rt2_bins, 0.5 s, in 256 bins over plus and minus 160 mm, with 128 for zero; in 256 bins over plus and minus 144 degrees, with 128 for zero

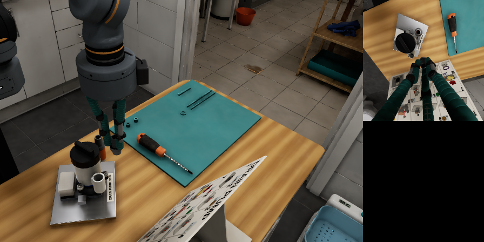R 492 211 209, 1 2 -100, -43 90 1, 16. Base. Camera 878 -61 672, -47 59 -65, 74 67 8

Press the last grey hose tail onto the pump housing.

0 123 94 111 128 128 124 229 128 128 128
